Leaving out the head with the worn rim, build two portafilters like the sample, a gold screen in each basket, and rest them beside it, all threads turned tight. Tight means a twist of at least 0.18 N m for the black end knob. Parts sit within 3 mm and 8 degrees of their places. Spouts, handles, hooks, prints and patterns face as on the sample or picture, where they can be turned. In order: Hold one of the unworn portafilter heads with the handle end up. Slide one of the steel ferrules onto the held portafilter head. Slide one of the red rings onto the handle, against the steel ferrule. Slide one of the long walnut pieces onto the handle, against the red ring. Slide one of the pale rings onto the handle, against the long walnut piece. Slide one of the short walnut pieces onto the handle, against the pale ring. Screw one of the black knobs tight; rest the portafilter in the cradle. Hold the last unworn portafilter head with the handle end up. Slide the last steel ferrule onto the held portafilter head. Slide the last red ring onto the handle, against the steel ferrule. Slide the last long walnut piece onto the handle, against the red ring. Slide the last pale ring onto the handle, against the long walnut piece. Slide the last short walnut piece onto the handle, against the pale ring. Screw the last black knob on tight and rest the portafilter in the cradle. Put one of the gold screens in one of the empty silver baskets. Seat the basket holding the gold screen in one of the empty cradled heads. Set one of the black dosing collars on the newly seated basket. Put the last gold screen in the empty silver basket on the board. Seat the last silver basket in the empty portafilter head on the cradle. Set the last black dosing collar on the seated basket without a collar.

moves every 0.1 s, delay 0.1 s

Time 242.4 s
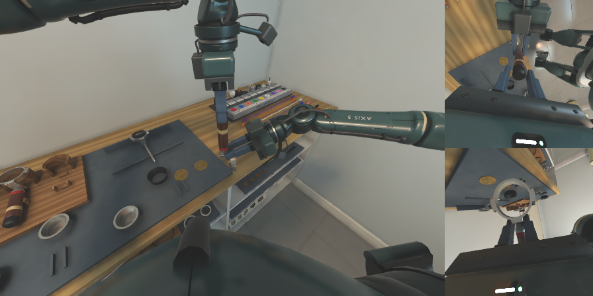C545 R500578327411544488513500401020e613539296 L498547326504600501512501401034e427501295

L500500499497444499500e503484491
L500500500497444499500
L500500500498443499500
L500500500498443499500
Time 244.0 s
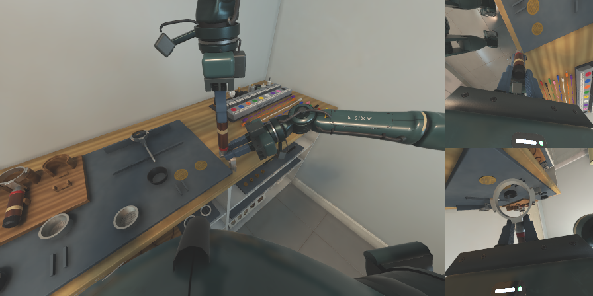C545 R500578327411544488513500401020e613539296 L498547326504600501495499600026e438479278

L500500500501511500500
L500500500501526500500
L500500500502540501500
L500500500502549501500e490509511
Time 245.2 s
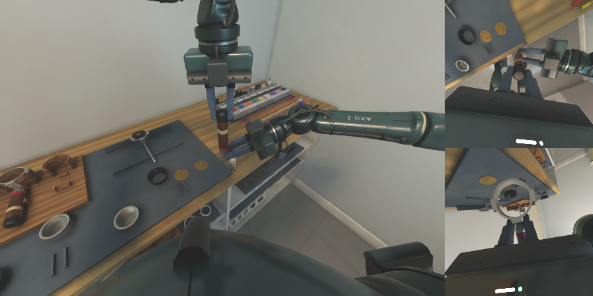C545 R501579327411544488513500401020e613539296 L498547326504600502599496485025e430491289

L500500500502554501500
L500500500502554501500
L500500500503554500500e497511507
L500500500503554500500
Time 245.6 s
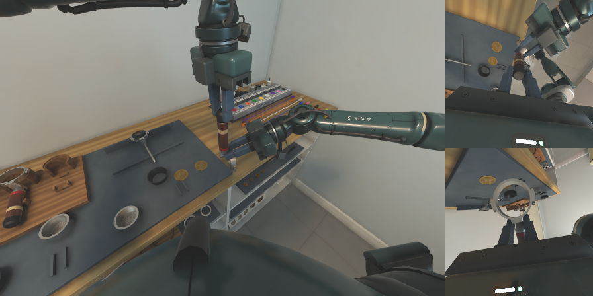C545 R500579327411543488513500401020e613539296 L498547326504600501560499420025e428496293

L500499500502554501500
L500500500502554501500
L500500500503554501500
L500500500503554500500
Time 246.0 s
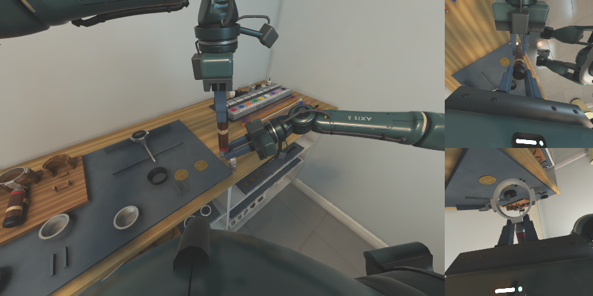C545 R500579327411544488513500401020e613539296 L498547326504600501487502401025e427501296

L500499500502555501500e500509505
L500500500502554501500
L501500500503554501500
L500500500503554501500
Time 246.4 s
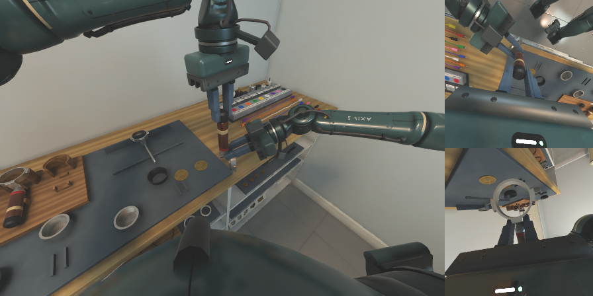C545 R500579327411544488513500401020e612539296 L498548326504600501421504439025e427506298

L500499500502555501500
L500500500502555501500
L500500499503554500500e500507503
L500500499503554500500
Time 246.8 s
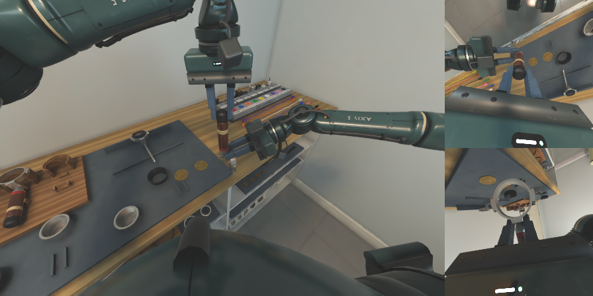C545 R500579327411544488513500401020e612539296 L498548326504600501401504513025e427511301

R500499500500500500500 L500499500503554501500
L500499500502553501500
L500500500502546501500
L500500500502535501500
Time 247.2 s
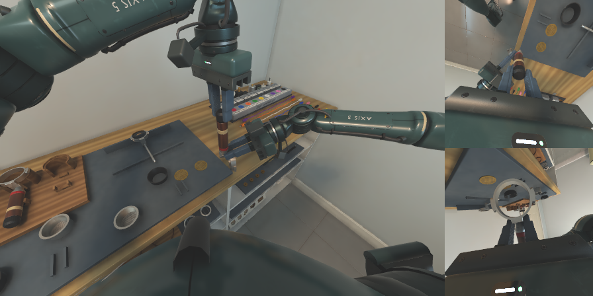C545 R500579327411544488513500401020e612539296 L498547326504600501437502578025e428514302

L500500500501520501500
L500500500500508500500
hold
hold
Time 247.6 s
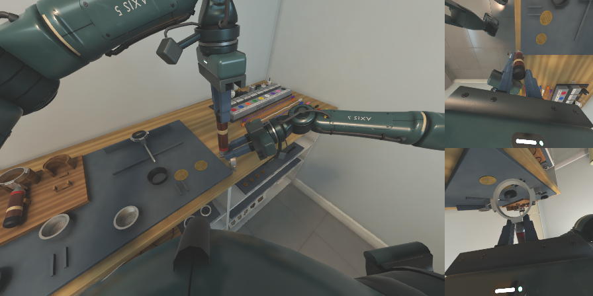C545 R500579327411544488513500401020e612539296 L498548326504600501459501591025e428516302

L500499499500499500510
L500499500500496500509
L500499500499485500500
L500500500499472500500
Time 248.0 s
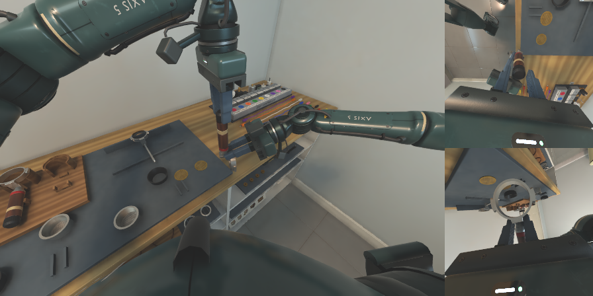C545 R500579327411544488513500401020e612539296 L498547326504600502455501589034e428516302

L500501500498458499500e499491497
L500500500498448499500
L500499500497443499500
L500500499497442499500
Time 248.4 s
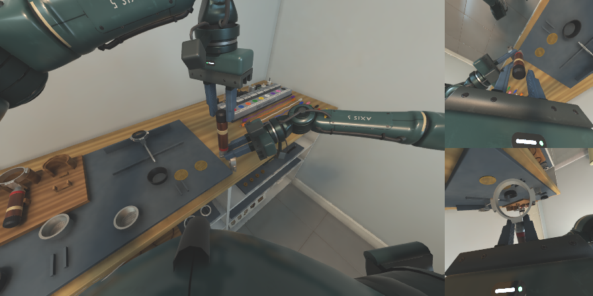C545 R500579327411544488513500401020e612539296 L498547326504600502411503545034e427513301

L500500500497442499500
L500500500498442499500
L500500500498442499500e499487494
L500500499497442499500
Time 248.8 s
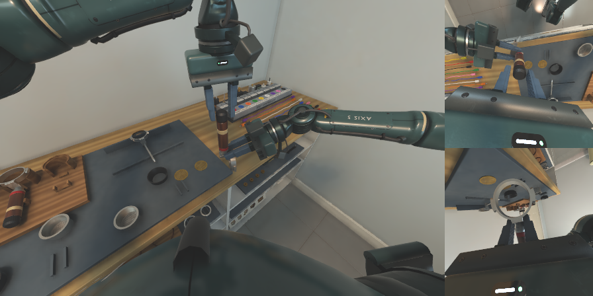C545 R500579327411544488513500401020e612539296 L498547326504600502407504464034e427509300

L500499500497442499500
L500500500497443499500
L500500500498443499500
L500500499498442499500e500486492
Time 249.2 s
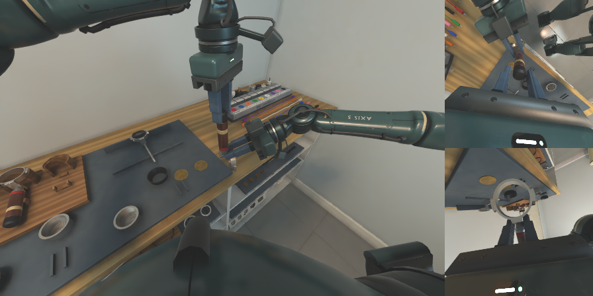C545 R500578327411544488513500401020e612539296 L498547326504600501464503407034e427504297

L500500500497442499500
L500500500497442499500
L500500500498442499500
L500500499498442499500e503484491
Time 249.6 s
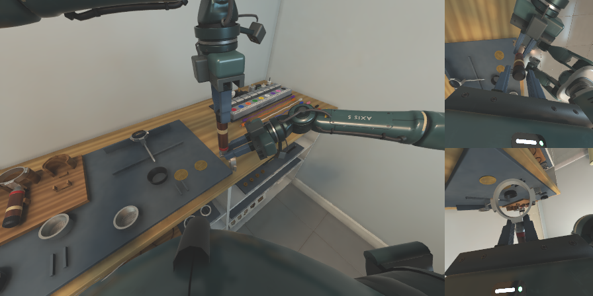C545 R500578327411544488513500401020e612539296 L498547326504600501536500407034e428499295

L500500499497442499500
L500500500497442499500
L500500501498442499500
L500499500498442499500
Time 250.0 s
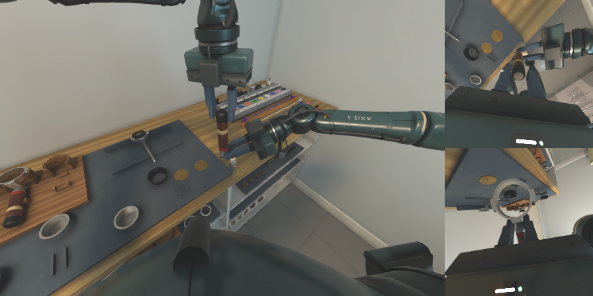C545 R500579327411544488513500401020e612539296 L498547326504600501593497464034e429493291

L500500499497443499500e508484488
L501500500497443499500
L501500500497442499500
L500500500497442499500
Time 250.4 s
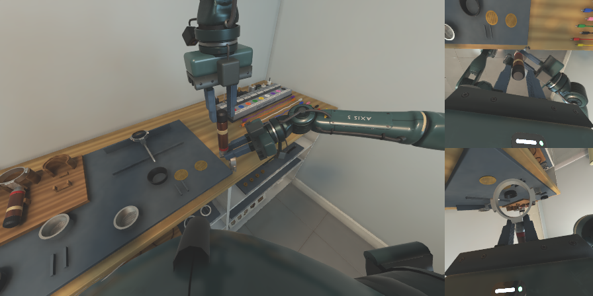C545 R500579327411544488513500401020e612539296 L498547326504600501584496554034e432487286

L500500500498442499500
L500499500498444500500
L500500499498452500500
L500500500498463499466
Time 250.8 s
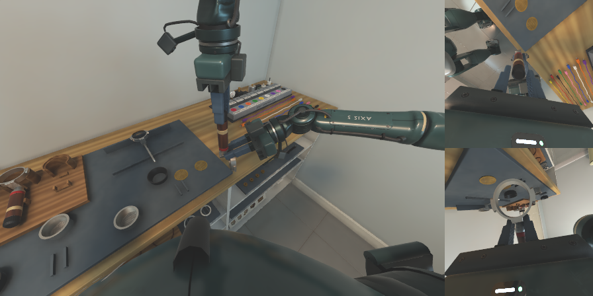C545 R500579327411544488513500401020e612539296 L498547326504600502519498598034e436481281

L500500500499478499500
L500500500500493500500
L500500500500511501500e500501501
L500500500501526501500
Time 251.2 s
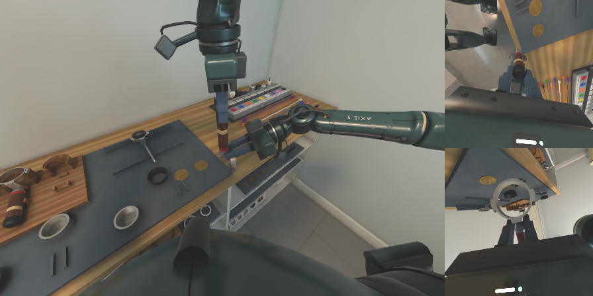C545 R500579327411544488513500401020e612539296 L498547326504600502494498600025e438479278

L499500500502540501500
L499500500502550501500
L499500500502554501500
L500500500502554501500
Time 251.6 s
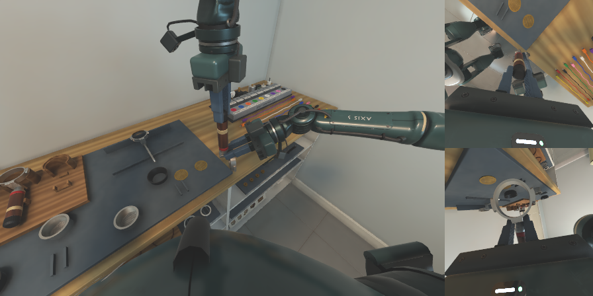C545 R500579327411544488513500401020e612539296 L498547326504600502552497586025e435482282

L500500500503554501500
L500500500503554501500
L500500500502554501500e494512509
L500500500502554501500
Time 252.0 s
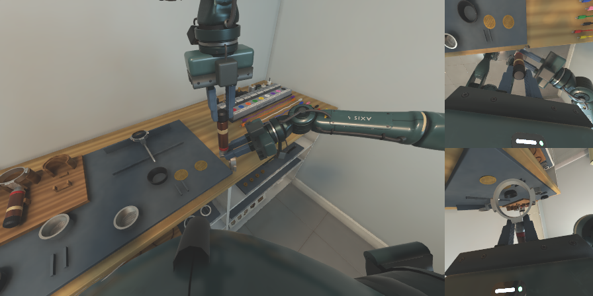C545 R500579327411544488513500401020e613539296 L498547326504600502597496524025e431488287

L500500500503554501500
L500500500503554501500
L500500500503554501500
L500500500502554501500
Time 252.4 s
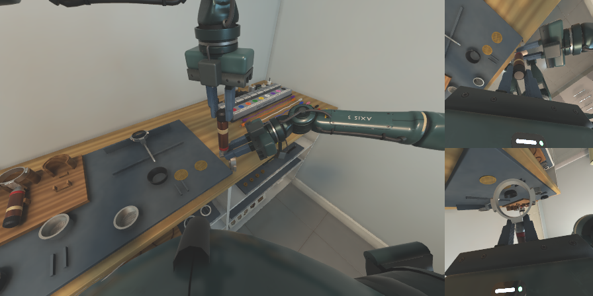C545 R500578327411544488513500401020e613539296 L498547326504600502586498449025e429494291

L500500500502554500500e497511507
L500500501503554500500
L500500500503554500500
L501500500503554501500
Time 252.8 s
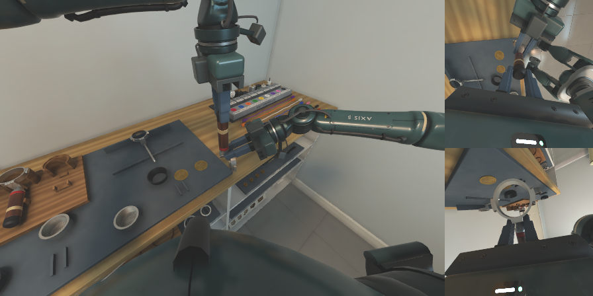C545 R500578327411544488513500401020e613539296 L498547326504600501526500403025e427499295

L501500500503554501500
L501500500503554500500
L500500500502555500500e499510505
L500500500502555500500
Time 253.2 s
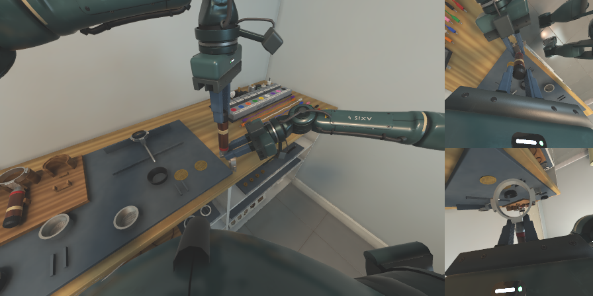C545 R501579327411544488513500401020e613539296 L498548326504600502450503413025e427505298

L500500500503554500500
L500500499503554501500
L500500499503554501500
L500500500502554501500
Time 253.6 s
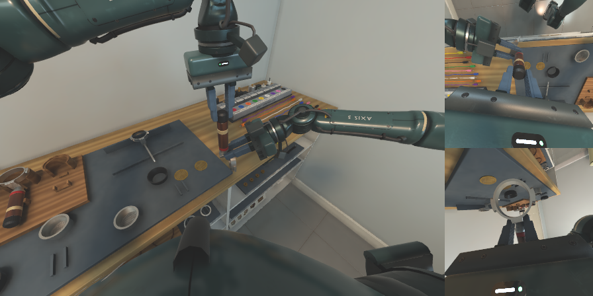C545 R500579327411544488513501401020e613539296 L498548326504600502404504474025e427509300

L500500500502554501500e501507503
L500500500502554501500
L500500499502555501500
L500500500502553501500
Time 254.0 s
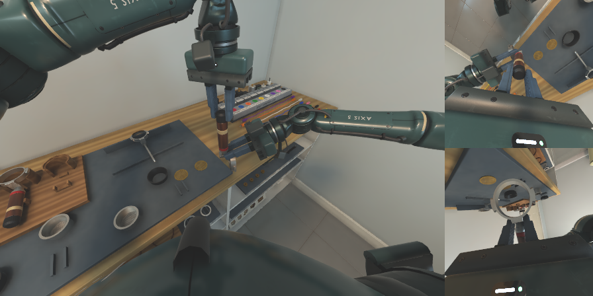C545 R500579327411544488513500401020e612539296 L498548326504600502413503549025e427513301

L500500500502546501500
L500500500502535500500
L500500499501520500500
L500500500500508500500
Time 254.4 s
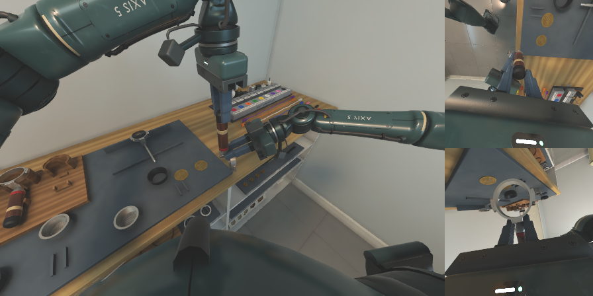C545 R500579327411544488513500401020e612539296 L498548326504600502455500590025e428516302

hold
hold
L500499499500499500510
L500499499500496500509
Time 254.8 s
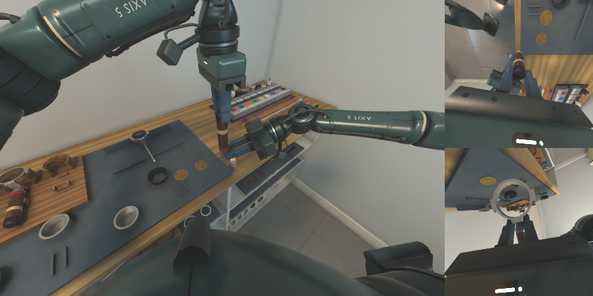C545 R500579327411544488513500401020e612539296 L498548326504600502458500591026e428516303

L500500500499485500500
L500500500499472500500
L500500500498458499500
L500500500498448499500e497490496
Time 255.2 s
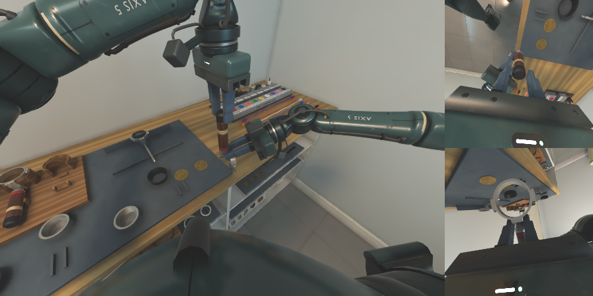C545 R500579327411544488513500401020e612539296 L498548326504600502435501576034e428515302

L500500500497443499500
L500500500497442499500
L500500500497442499500
L499500500498442499500
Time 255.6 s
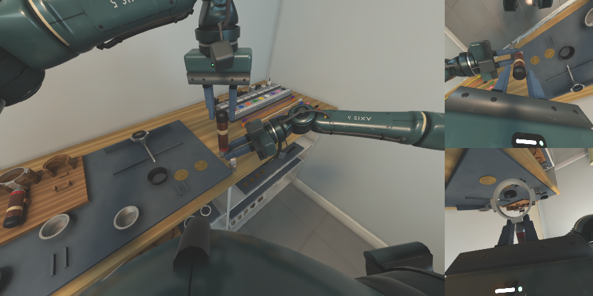C545 R500579327411544488513500401020e612539296 L498548326504600501400504504034e427512301

L500500500498442499500e498487494
L500500500497442499500
L500499500497442499500
L500500500497442499500
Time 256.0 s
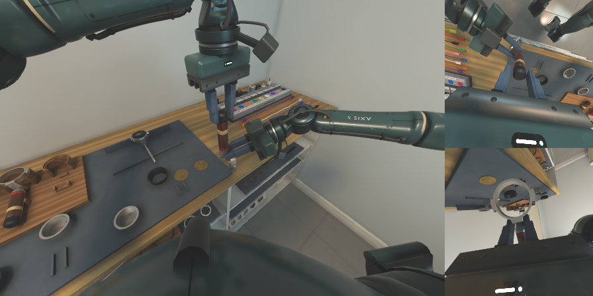C545 R500579327411544488513500401020e612539296 L498548326504600501430504429034e427507299

L500500500498442499500
L500500499498443499500e500486492
L500499499498443499500
L500500500497443499500
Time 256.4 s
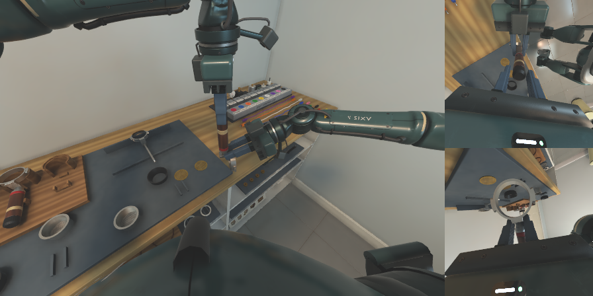C545 R500579327411544488513500401020e612539296 L498548326504600502505502400034e427502296

L500500500497442499500
L500500500497442499500
L500500499498442499500e503484490
L500500500498442499500
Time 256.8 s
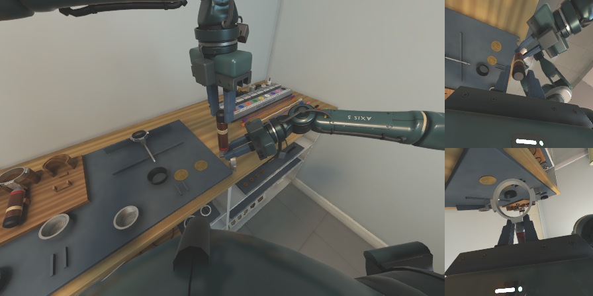C545 R500578327411544488513500401020e612539296 L498548326504600501577497437034e428497293

L500500500498442499500
L500500500497443499500
L501500499497443499500
L501499500497442499500e509483487
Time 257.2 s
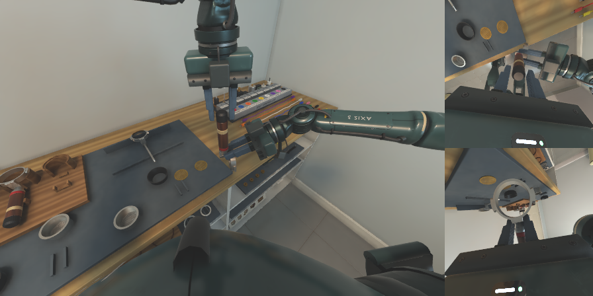C545 R500579327411544488513500401020e612539296 L498548326504600501599496515034e429491289

L500500500497442499500
L500500500498442499500
L500500499497442499500
L500500500497444499500
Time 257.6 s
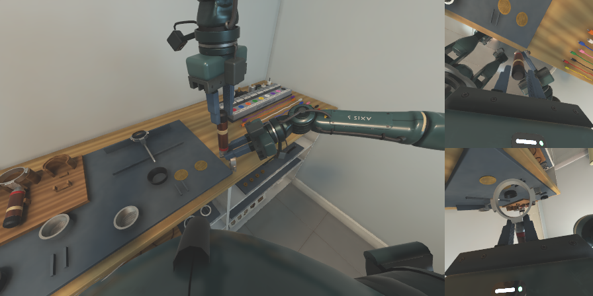C545 R500579327411544488513500401020e613539296 L498548326504600502555496583034e433484284

L500500500498452500500
L500500500498463500466
L500499500499478500500
L500500500500493500500
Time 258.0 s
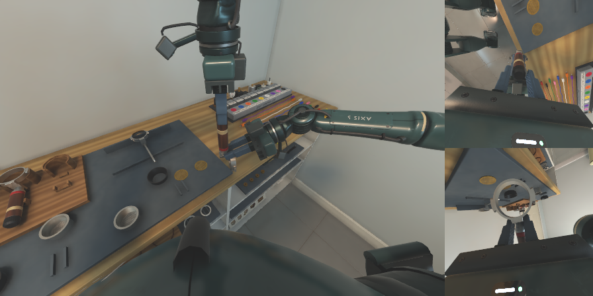C545 R500579327411544488513500401020e612539296 L498548326504600501499499600032e437480280

L500500500501511500500
L500500500501526500500
L500500500502540500500
L500500500502549501500
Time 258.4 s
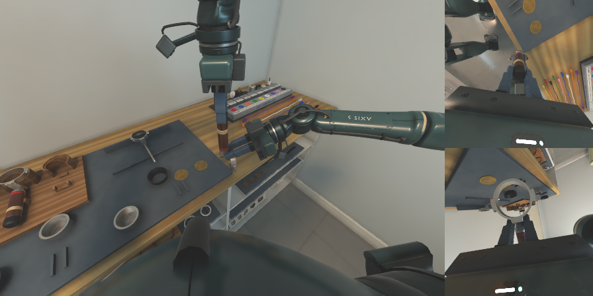C545 R500579327411544488513500401020e613539296 L498548326504600501516498599025e437481280

L500500500502554501500e490512511
L500500500502554500500
L500500500503554500500
L500500500503554501500
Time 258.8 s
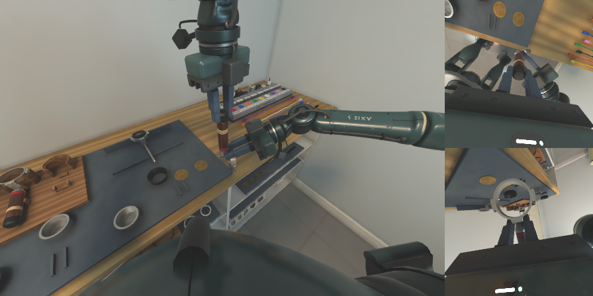C545 R500579327411544488513500401020e612539296 L498548326504600501580496560025e432486285

L500500500502554501500
L500500500502554500500
L500500500502554500500e494512508
L500500500503554501500
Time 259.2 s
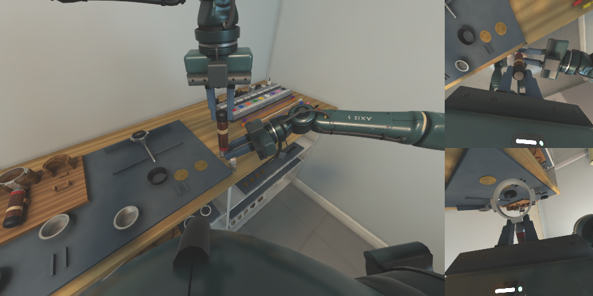C545 R500579327411544488513500401020e612539296 L498548326504600501599496486025e429492290

L501500500503554501500
L500500500502555501500
L500500500502554501500
L500500500502554500500
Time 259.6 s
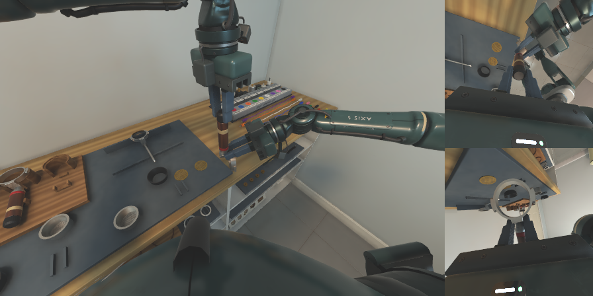C545 R500579327411544488513500401020e613539296 L498548326504600502560499420025e428497294

L500500500502554500500
L500500500503554501500e499510505
L500500500503554501500
L500500499502554501500
